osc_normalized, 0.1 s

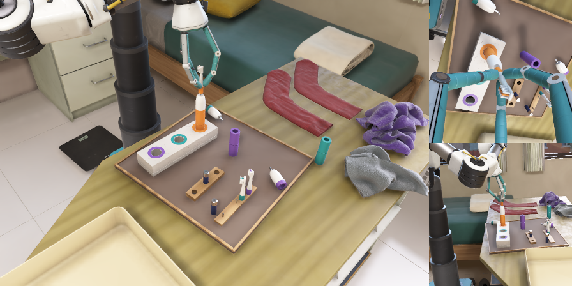R 383 -30 197, 21 4 -98, 97 -11 20, 6, tips 0 -9 198, 8 5 198, -7 5 198. Camera 961 -552 690, -52 53 -67, 69 73 4

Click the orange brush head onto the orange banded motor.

[-0.001, -0.001, -0.026, 0.000, 0.000, 0.000, 1.00, 0.000, 0.000, 0.000, 0.000, 0.000, 0.000, 0.000, 0.000, 0.000]
